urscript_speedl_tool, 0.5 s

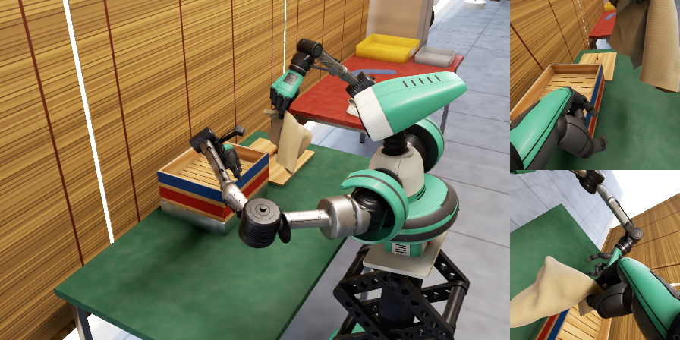R 82 676 1482, -23 96 15, -50 1 -86, 0, tips 16 41 123, 17 56 125, 7 45 63, -10 43 56, -22 42 51. L -57 825 1367, 42 91 0, 1 -1 -100, 22, tips 15 -21 124, 15 -73 125, 6 -43 74, -10 -40 66, -22 -39 60. Base. Camera 1095, 0 51 86, 100 1 0

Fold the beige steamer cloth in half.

speedl(in_tool([0.026, 0.003, 0.058, 0.00, 0.00, 0.00]), a=5) # right
rq_move(255) # right
set_thumb([-0.003, -0.024, 0.012]) # right
set_index([-0.006, 0.025, 0.014]) # right
set_middle([0.000, 0.000, 0.000]) # right
set_ring([0.000, 0.000, 0.000]) # right
set_little([0.000, 0.000, 0.000]) # right
speedl(in_tool([0.005, -0.008, 0.007, -0.01, 0.01, 0.02]), a=5) # left
rq_move(196) # left
set_thumb([0.000, 0.000, 0.000]) # left
set_index([0.000, 0.000, 0.000]) # left
set_middle([0.000, 0.000, 0.000]) # left
set_ring([0.000, 0.000, 0.000]) # left
set_little([0.000, 0.000, 0.000]) # left
set_base([0.000, 0.000, 0.000])
